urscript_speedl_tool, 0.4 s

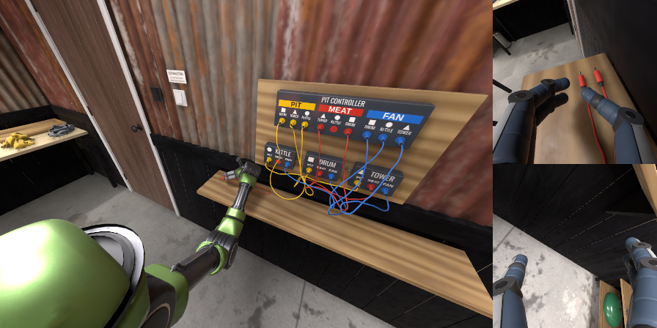R 378 778 109, 61 47 64, 67 -74 -9, 126, tips 0 -75 146, 12 74 147, -12 74 147. L -105 596 752, -76 52 40, 60 31 73, 15, tips 0 17 145, 12 -15 146, -12 -16 147. Base. Head 27 34. Camera 1515, 0 57 82, 100 0 0

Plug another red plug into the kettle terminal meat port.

speedl(in_tool([0.000, 0.000, 0.000, 0.00, 0.00, 0.00]), a=5) # right
rq_move(0) # right
set_thumb([0.000, 0.000, 0.000]) # right
set_index([0.000, 0.000, 0.000]) # right
set_middle([0.000, 0.000, 0.000]) # right
speedl(in_tool([-0.001, 0.001, 0.004, 0.01, 0.00, 0.01]), a=5) # left
rq_move(225) # left
set_thumb([0.000, 0.000, 0.000]) # left
set_index([0.000, 0.000, 0.000]) # left
set_middle([0.000, 0.000, 0.000]) # left
set_base([0.000, 0.000, 0.000])
set_head([0.00, 0.00])
